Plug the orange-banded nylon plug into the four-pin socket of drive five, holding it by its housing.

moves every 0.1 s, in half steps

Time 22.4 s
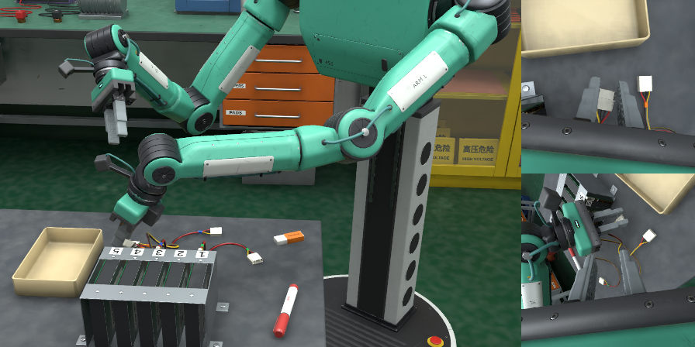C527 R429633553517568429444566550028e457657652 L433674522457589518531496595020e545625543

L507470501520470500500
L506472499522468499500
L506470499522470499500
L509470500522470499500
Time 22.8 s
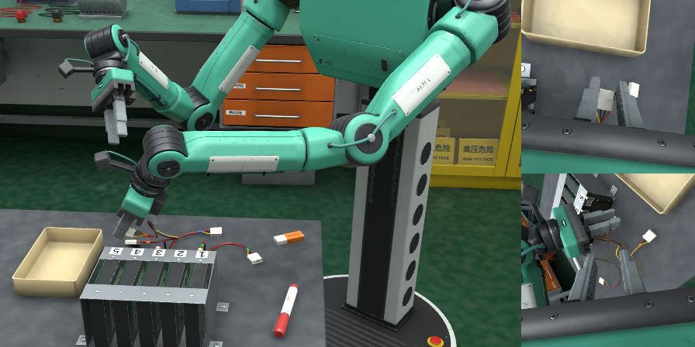C527 R429633553517568429444566550028e457656652 L433668522453586521509480598020e547628541

L508470499522468499500e504508505
L505470498520468500500
L506472499520470500500
L506474499520470500500
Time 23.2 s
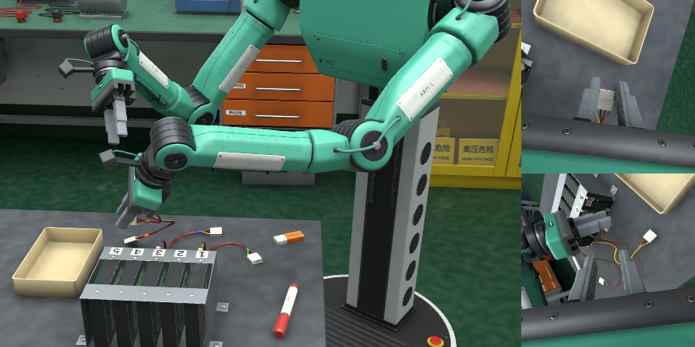C527 R429633553517568429444566550028e457656652 L434662521448582523485465593020e549631542

L505480498522470499500
L505484498522468499500
L505488498520468500500e514508492
L505492498518468501500
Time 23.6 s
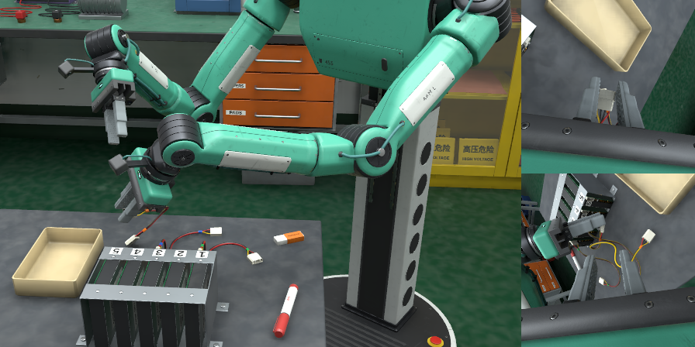C527 R429633553517568429444566550028e457656652 L435658521443579522464452580020e552633542

L507492497518470501500
R504498498 L506492499520468500500
R507502490 L505492498520468500500
R514508478 L505492498518470501500
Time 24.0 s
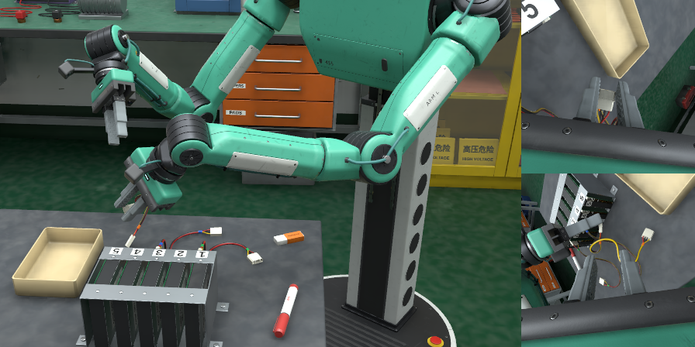C527 R429633552517568429444566550028e457656651 L436657520439577519448443563020e554637543

R529518457 L505492498520468500500e510508498
R539528439 L505492496520468500500e512504492
R537534435 L506492495519468503500
R530536440 L507494497521468502500
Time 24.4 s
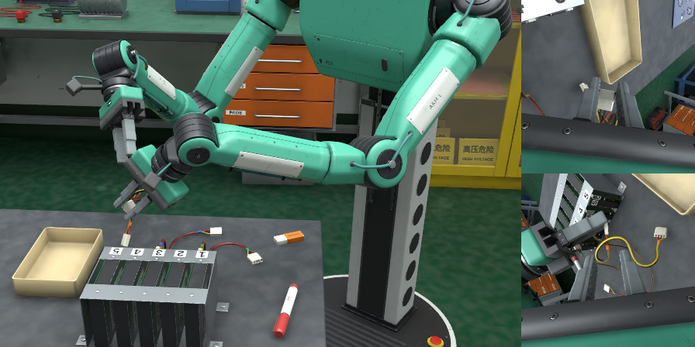C527 R436640540517568429444566550028e461658645 L436656519434574514434434536020e557640543

R521536453e522506471 L505492498520472500500e504504500
R513534461 L504490498515474500500e507498490
R512532464 L504494498511480500500e506498493
R510528469 L504498500507488501500
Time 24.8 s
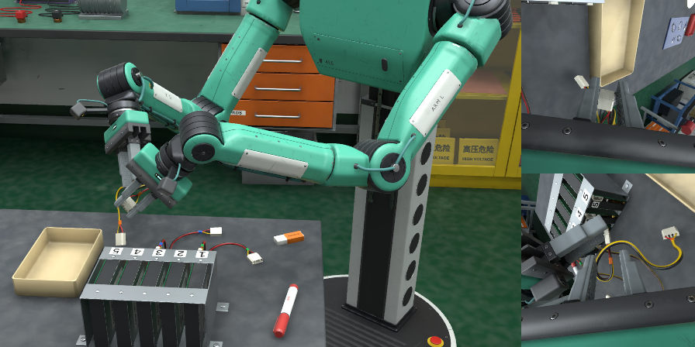C527 R439648530517568429444566550028e465659640 L437655518432572509429431515020e559642543

R506520480 L504496500504494500500
R505510487
hold
R502498499501502502500 L503498501
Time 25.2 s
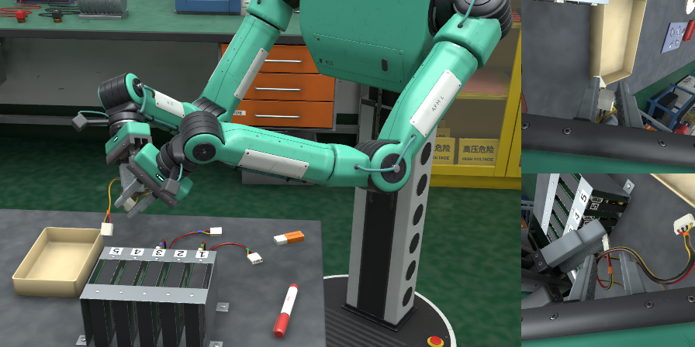C527 R440651527518568429444566549028e467659639 L437655518431572509429431511020e559642543

hold
hold
hold
hold
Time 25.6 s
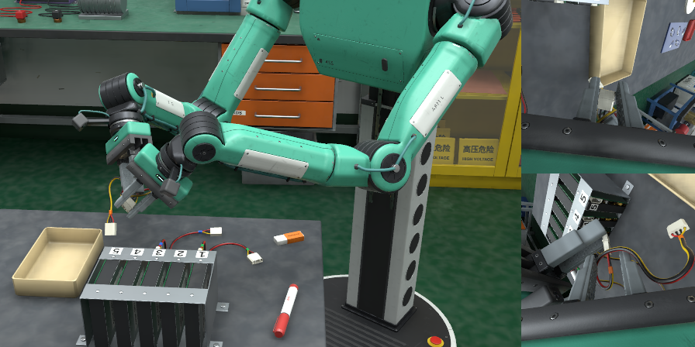C527 R440651527517568429444566550028e467659639 L437655518431572509429431511020e559642543

hold
hold
hold
hold
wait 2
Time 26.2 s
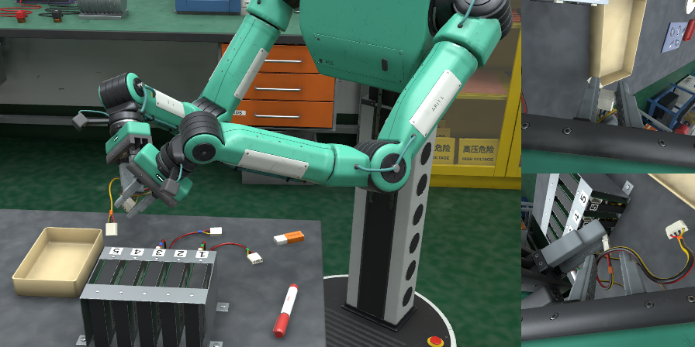C527 R440651527517568429444566550028e467659639 L437655518431572509429431511020e559642543

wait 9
R502496504
R501492506
R500488509
R498482514
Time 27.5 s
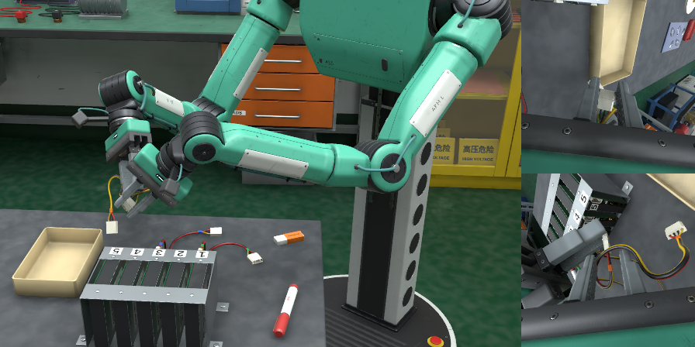C527 R439650528516568429444566550028e466659640 L437655518431572509429431511020e559642543

R497480517
R497480517
R499484513
R501490508
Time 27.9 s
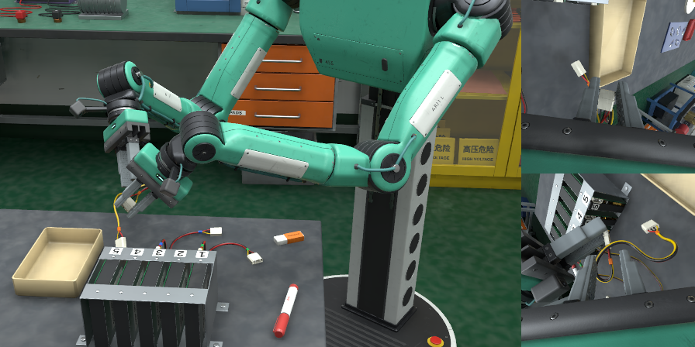C527 R438646531516568429444566550028e464658641 L437655518431572509429431511020e559642543

R502494504
hold
R503498501
hold
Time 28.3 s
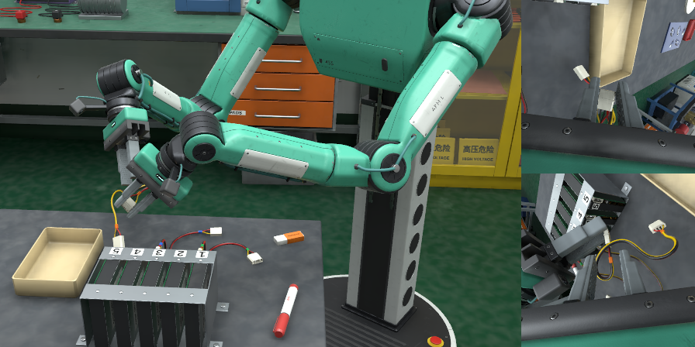C527 R438646532516568429444566550028e464658641 L437655518431572509429431511020e559642543

hold
hold
hold
hold
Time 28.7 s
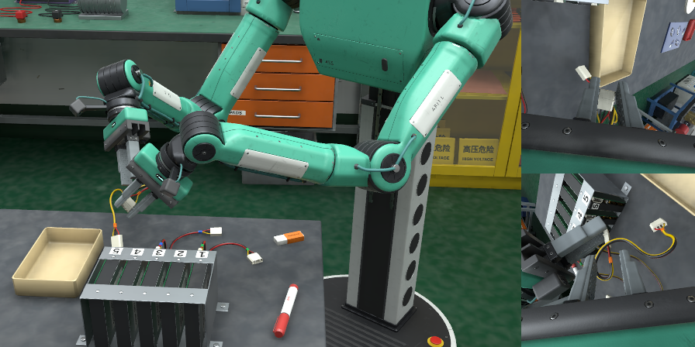C527 R438646532516568429444566550028e464658641 L437655518431572509429431511020e559642543

hold
hold
hold
R503498501500500500482
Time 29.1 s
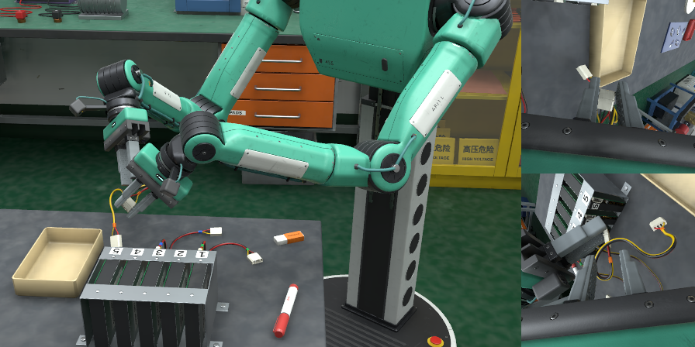C527 R438646532516568429444566550028e464658641 L437655518431572509429431511020e559642543

R504500500497500499500
R507502501
R510504502497500499500
R510504502496500500500
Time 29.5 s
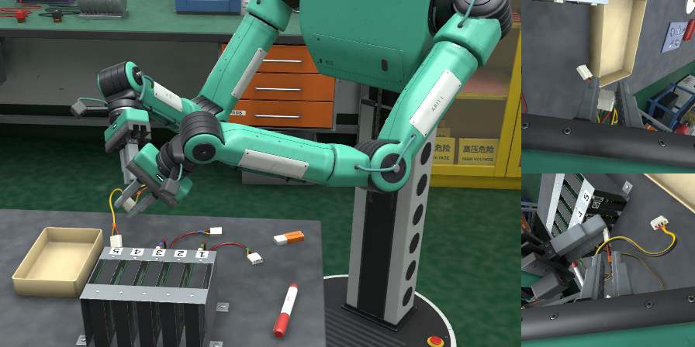C527 R439647532517567428444567549010e465659642 L437655518431572509429431511020e559642543

R510506502496500500500
R510506502496500500500
R512506501496500500500
R510506498
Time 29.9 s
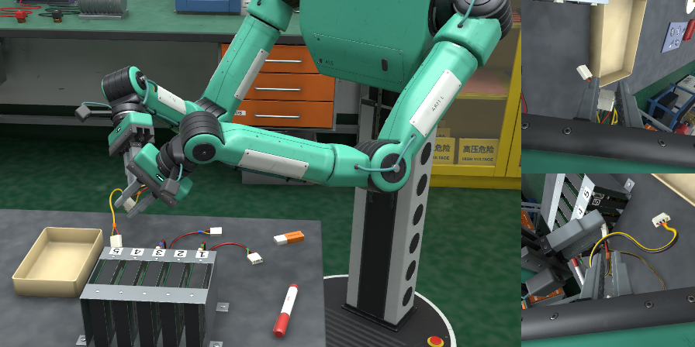C527 R440648532517565426445569547010e467661644 L437655518431572509429431511020e559642543

R508506494497500499500
R506506493
R505508491
R504506489
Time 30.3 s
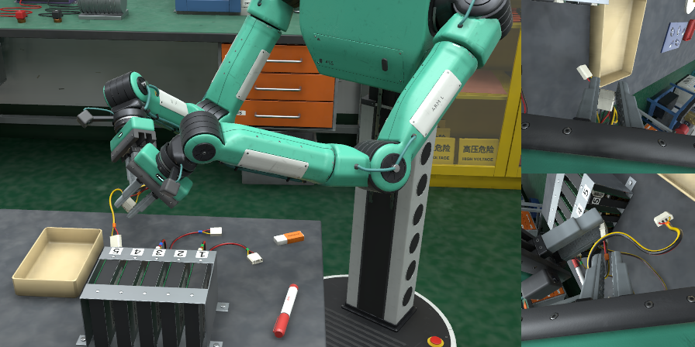C527 R441650531518564425445570546010e469662644 L437655518431572509429431511020e559642543

R504504489
R503504492
R503504492
hold
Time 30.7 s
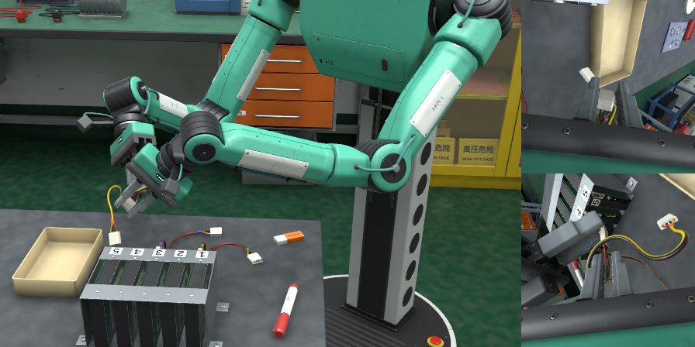C527 R441652529518564425445570546010e469662643 L437655518431572509429431511020e559642543

R503498497e504500489
R502498499
hold
hold
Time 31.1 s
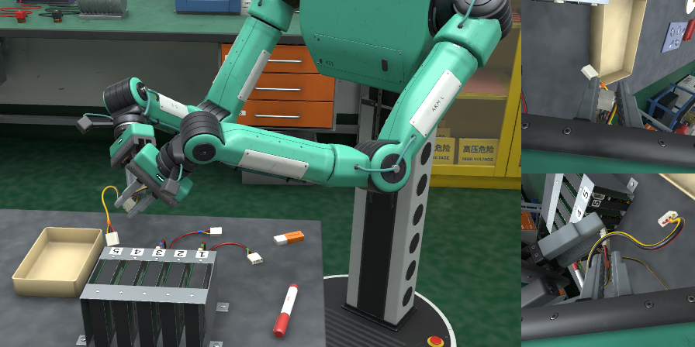C527 R441652528518564425445570546010e470662642 L437655518431572509429431511020e559642543

hold
hold
hold
hold
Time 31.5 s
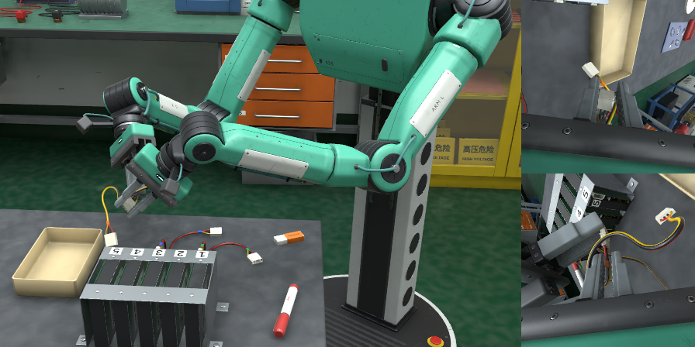C527 R441652528518564425445570546010e470662642 L437655518431572509429431511020e559642543

hold
R504498498
R504500498
R502502495501502502500
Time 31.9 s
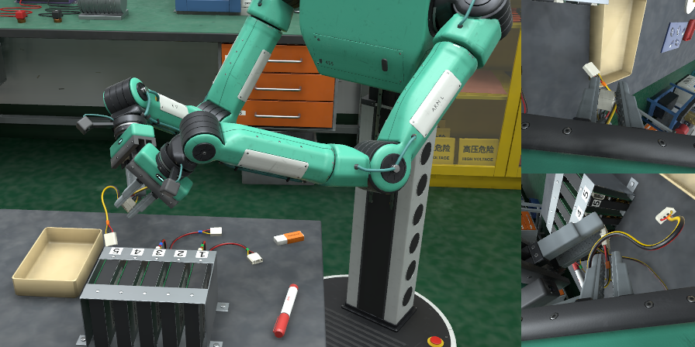C527 R442652528518564425445570546010e470662642 L437655518431572509429431511020e559642543

R503502492
R502502490
R500504489
R499502487
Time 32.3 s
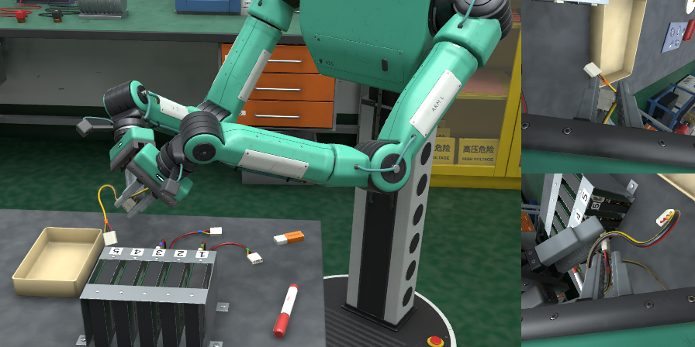C527 R441653526517564425445569547010e470662640 L437655518431572509429431511020e559642543

R498500490
R499500494
R500500496
hold
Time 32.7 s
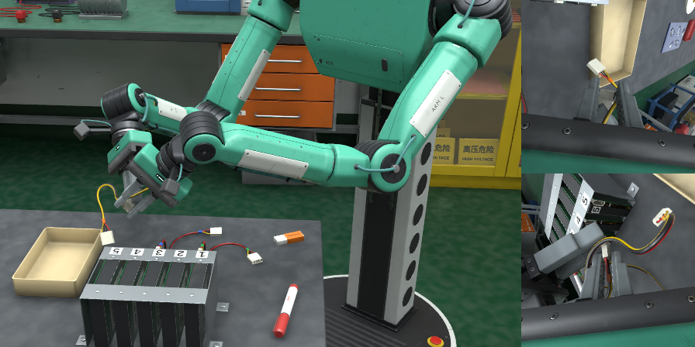C527 R441654524517564425445569547010e469661639 L437655518431572509429431511020e559642543

hold
R503496501500500500490
hold
hold
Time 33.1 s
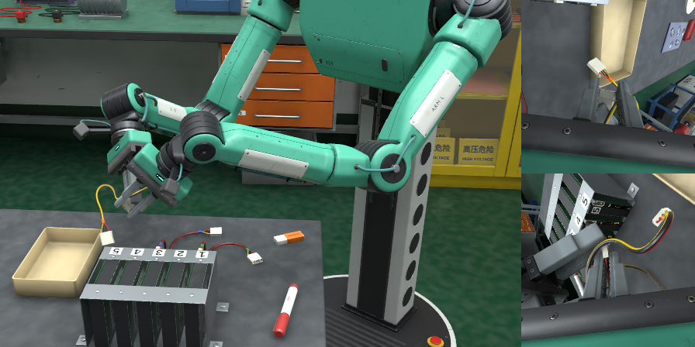C527 R440654524517564425445569547006e469661639 L437655518431572509429431512021e559642543

hold
R504498498500500500500
hold
hold
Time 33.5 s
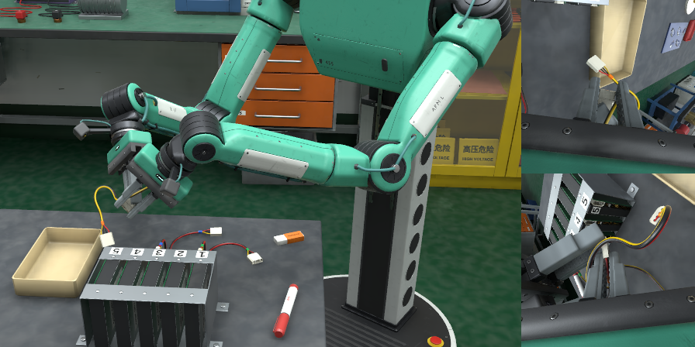C527 R440654524517565425445569547005e469661639 L437655518432572509428431512020e559642543

hold
R503498501
hold
L503498503501500502512
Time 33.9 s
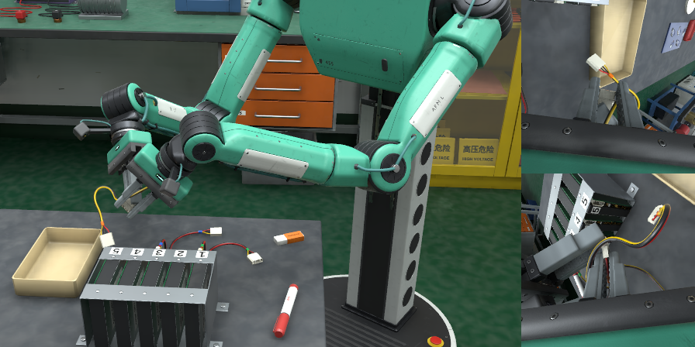C527 R440654524517564425445569547005e469661639 L437655518432572508428431512020e559642543

hold
hold
L502498499500500500500
L504496498
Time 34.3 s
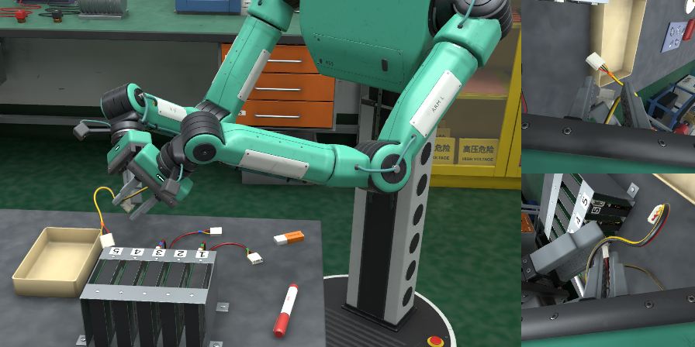C527 R440654524517564425445569547005e469661639 L437655518431572509429431511032e559642543

L506492499
L514486498500500500505
L526478495
L539468489500500500504
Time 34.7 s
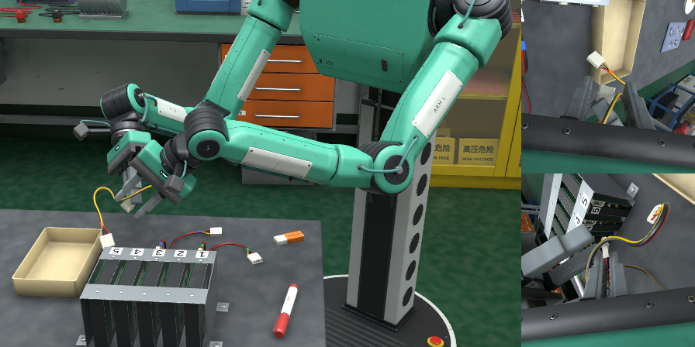C527 R440654524517564425445569547005e469661639 L440652517431572509429431512037e561643542

R504500498500498504500 L553460485
R501502497500494511500 L566458481
R499506494502490519500 L577458477
R496510491501486526500 L584456473500500500503
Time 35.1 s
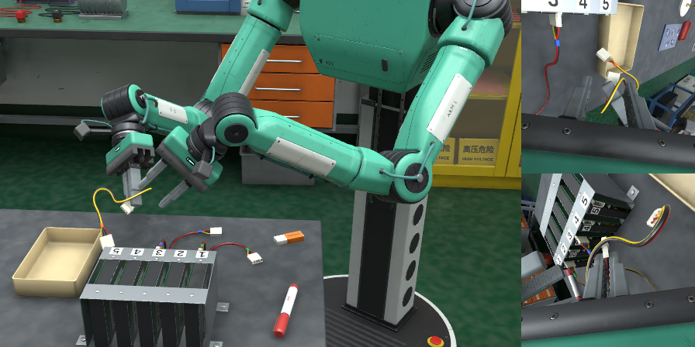C527 R440655523515566426438564545005e468660639 L453644513431572508429431512039e570645537

R497514488500482530500 L586456473e549510476
R494516487500480530500 L584458473e546508480
R494514487500480530500 L578462478
R495514489501482532500 L570466480
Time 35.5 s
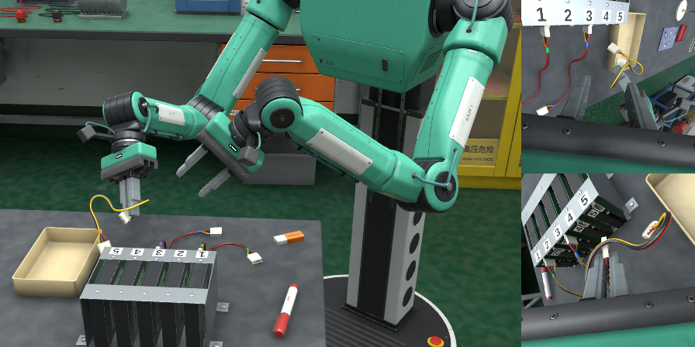C527 R439659520510569428419547534005e464657639 L472635508431572508429431512042e581647532

R495514489499482533500 L550476484
R495514489499480533500 L529486491
R494514487501480532500 L513492499
R492514488501482532500
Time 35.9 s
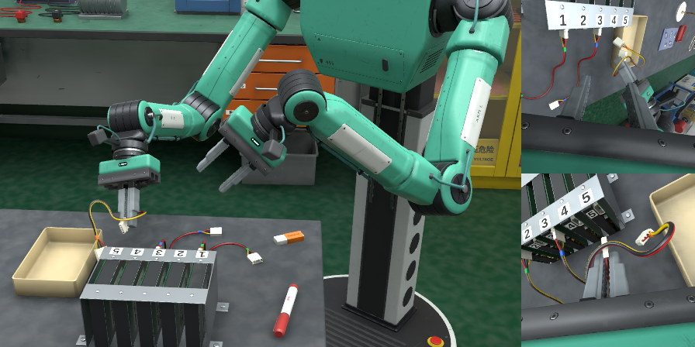C527 R438662517503571429405524521005e460655640 L479631505431572508429431512042e585647529

R495514489500482530500e493494494
R496512486500482529500e497494493 L503498501
R497510484500486524500
R498506481500490515500
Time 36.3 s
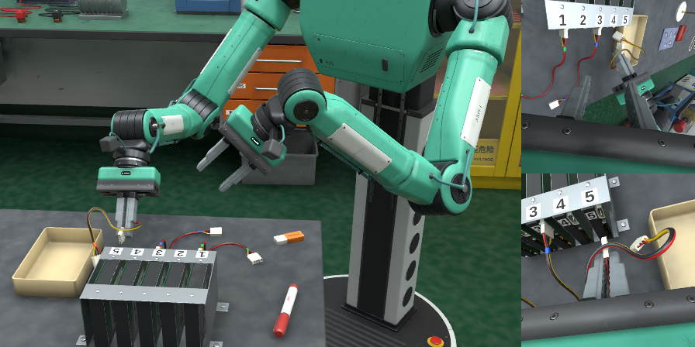C527 R436666513496571430400503508005e459654639 L479631505431572508429431512042e585647529

R497502479500496509500
R499500478
R500500485500500500500
R500498491
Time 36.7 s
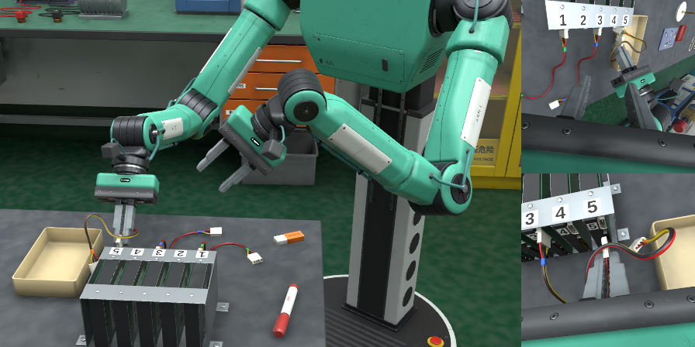C527 R436666508495571430400500506005e459652635 L479631505431572508429431512042e585647529

hold
hold
hold
hold
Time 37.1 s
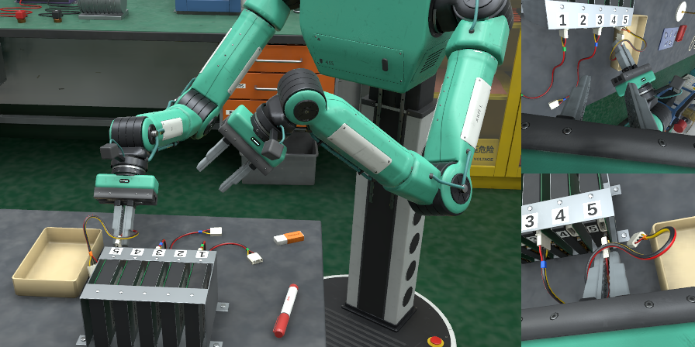C527 R436666508495571430400500506005e459652635 L479631505431572508429431512042e585647529

hold
L498498501
hold
hold
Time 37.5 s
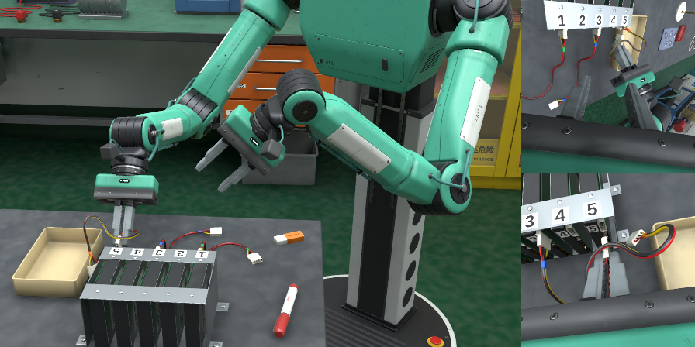C527 R436666508495571430400500506005e459652635 L478631505431572508429431512042e585647529

hold
R502496499
R503496497
R500498491
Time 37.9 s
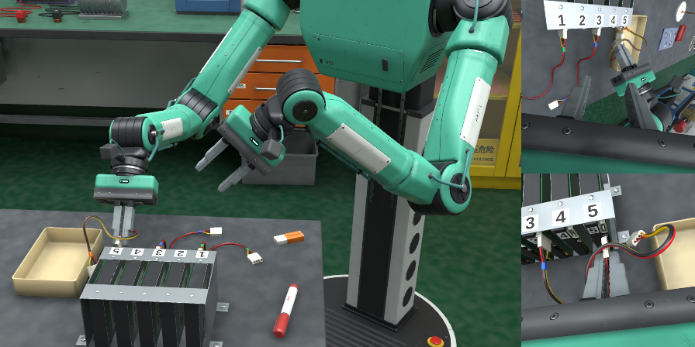C527 R436666507496571430400500506005e459652634 L478631505431572508429431512042e585647529

R501498487498500501500
R501496487
R501496488
R500496491
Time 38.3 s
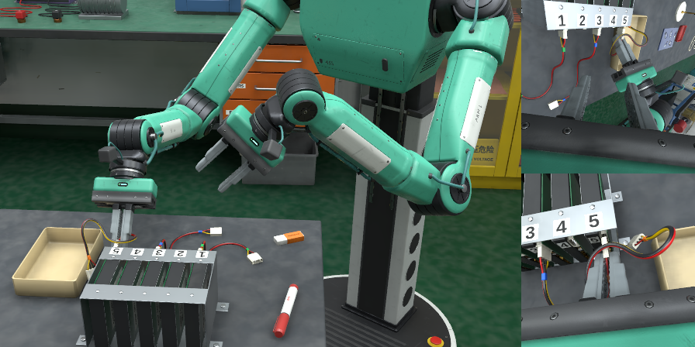C527 R436666504495570429400500506005e460651631 L478631505431572508429431512042e585647529

R501498493
R501498493
R501498493
hold
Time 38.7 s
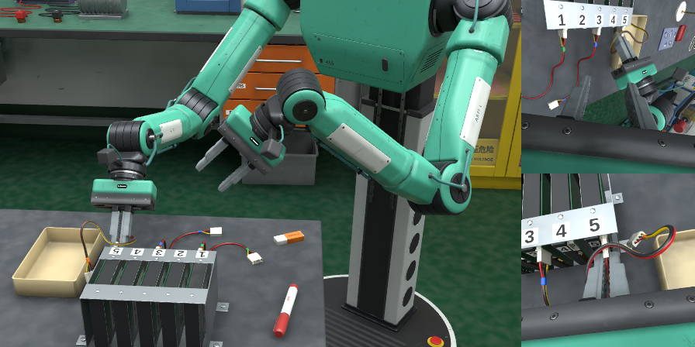C527 R436666503496571429400500506005e460650630 L479631505431572508429431512042e585647529

R500496496
hold
hold
hold
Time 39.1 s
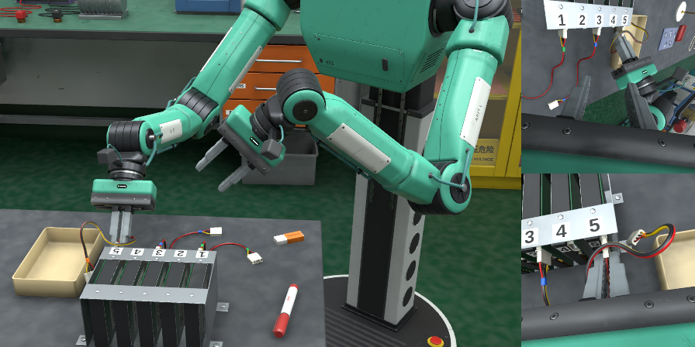C527 R436666503496571429400500506005e460650630 L479631505431572508429431512042e585647529

hold
R499496494
R500496491
R500496489
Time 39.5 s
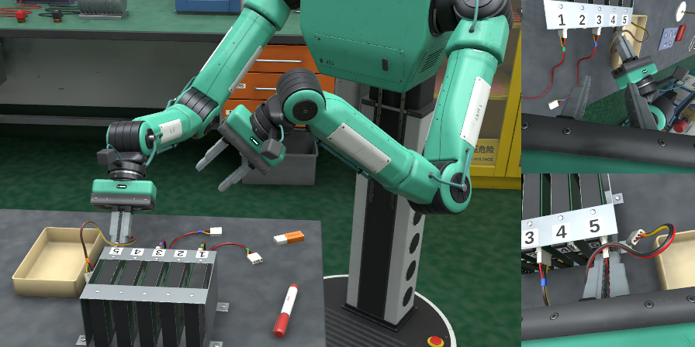C527 R436666502496571430400500506005e460649629 L479631505431572508429431512042e585647529

R500496485
R500496480
R498496477
R499496472
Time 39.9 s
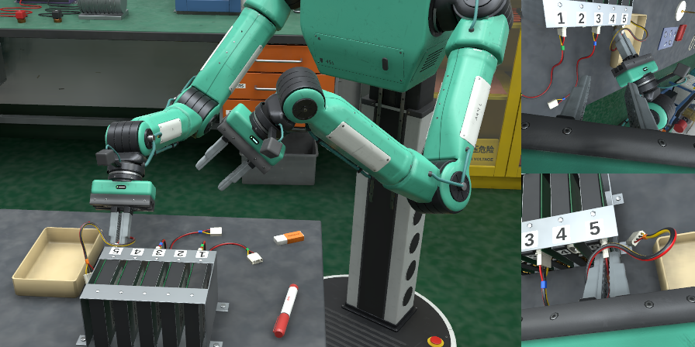C527 R436666502496572430400500506005e460649628 L478631506431572508429431512042e585647529

R498496470 L501502497
R498496470
R499496472 L502502495
R498494477 L503500497
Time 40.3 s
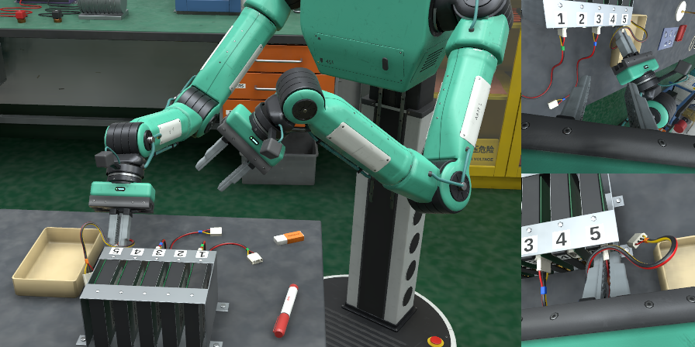C527 R436667500496572431400500506006e460648626 L478631506431572508429431512042e585647529

hold
hold
hold
R499494478
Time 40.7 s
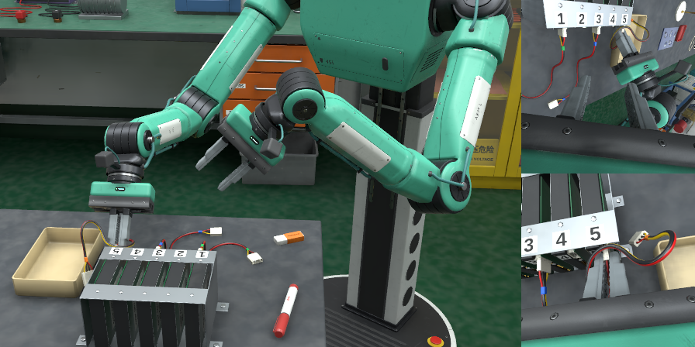C527 R436667500496572431400500506005e460648626 L478631506431572508429431512042e585647529

hold
hold
R500494480
R500494485
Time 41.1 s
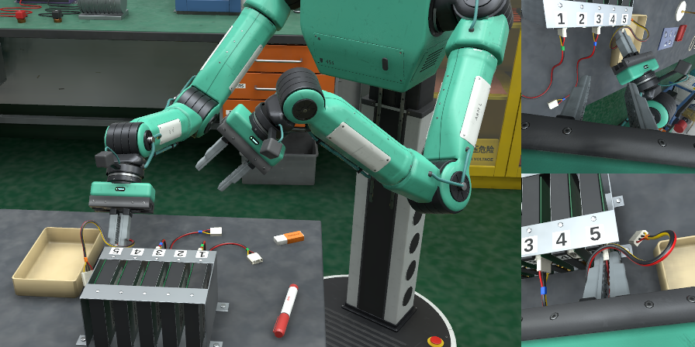C527 R436667500496572430400500506005e460648626 L478631506431572508429431512042e585647529

R500494489
R502496495
R502496499
R503496503 L503498501
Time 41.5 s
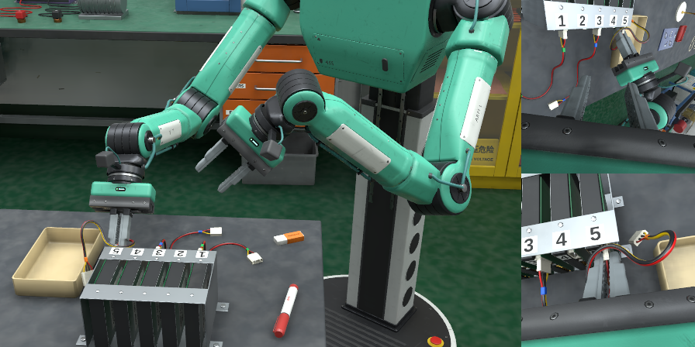C527 R436667500495571430400500506005e460648627 L478632505431572508429431512042e585647529

R504496505
R503496507
hold
hold
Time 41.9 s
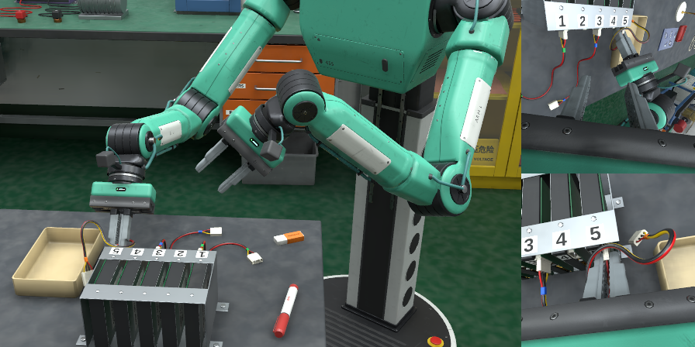C527 R436667500495571429400500507005e460649628 L478632505431572508429431512042e585647529

R502494505
R502494504500500500510
R503494501500500500507
hold
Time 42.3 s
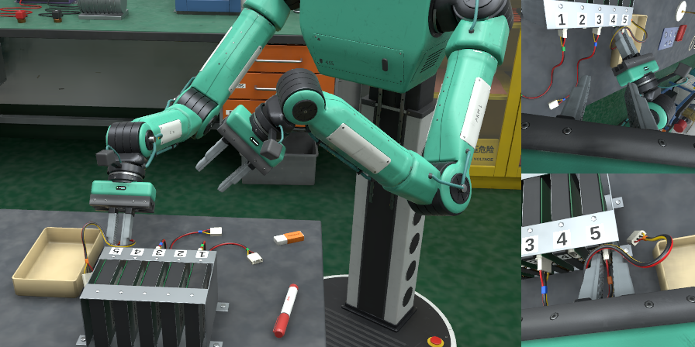C527 R436666501495571429400500507012e460649628 L478631506431572508429431512042e585647529

hold
R500500500
R501498502 L503498501
R502496505
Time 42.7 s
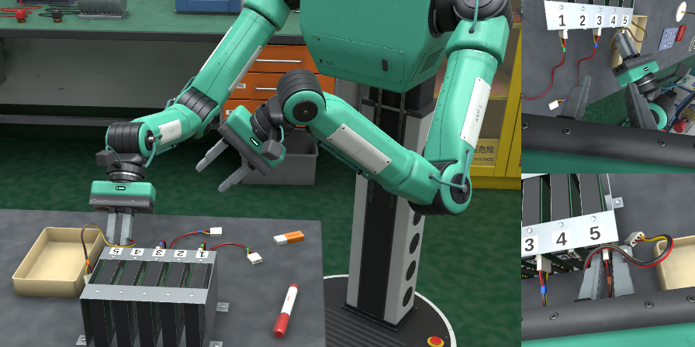C527 R435666501495571429400500506012e460649628 L479631505431572508429431512042e585647529

R503496507
R502494510 L501498502
R502492514
R504488518
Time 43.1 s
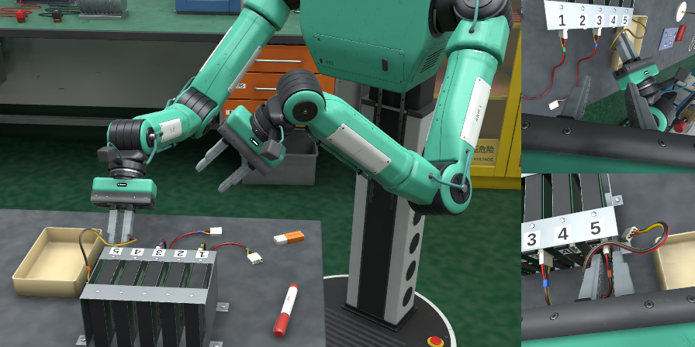C527 R436665502495571429400500507012e459649630 L479631505431572508429431512042e585647529

R503484523
R502480525
R504474529e498506514
R505468531
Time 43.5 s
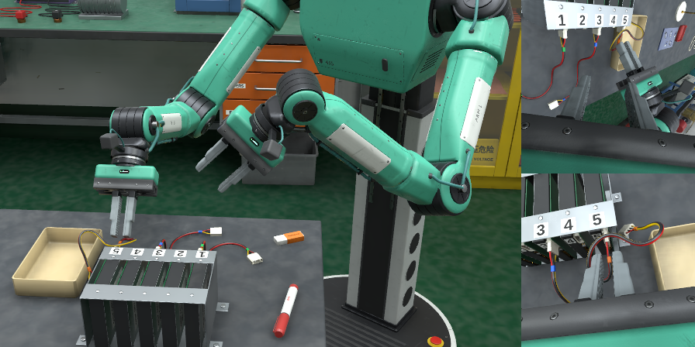C527 R436661509495571429400500507012e458651634 L478631505431572508429431512042e585647529

R505458535
R504448538500498500509
R506444537
R504446533500500500509
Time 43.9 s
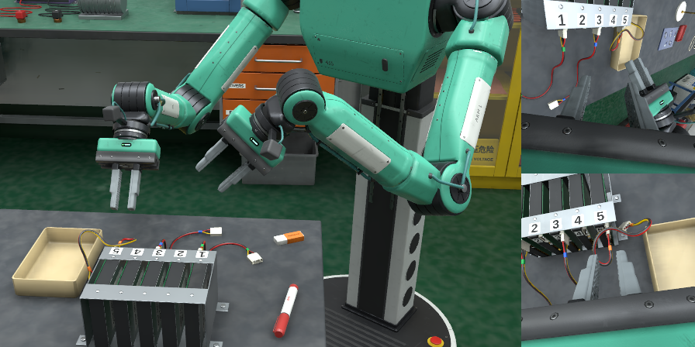C527 R437650516495570429400500506022e455650638 L478631505431572508429431512042e585647529

R504458524
R502474514
R501486506
hold
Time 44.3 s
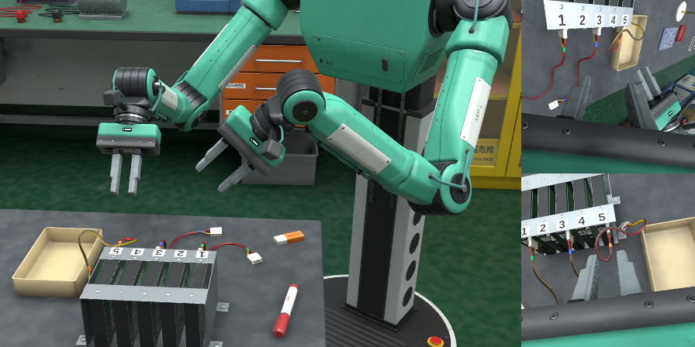C527 R437645519495570429400500506022e452649640 L478631505431572508429431512042e585647529

hold
hold
hold
hold
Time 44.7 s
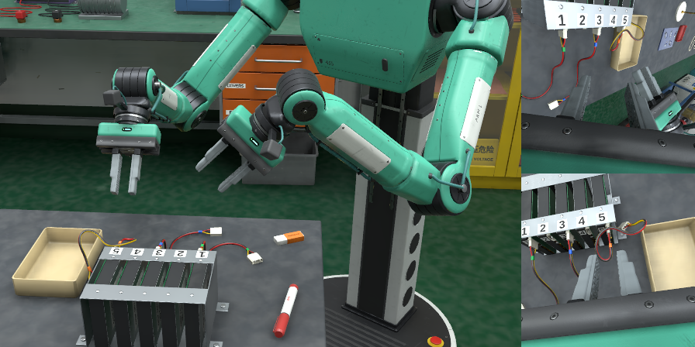C527 R437645519495570429400500506022e452649640 L478631505431572508429431512042e585647529

R503498501
hold
hold
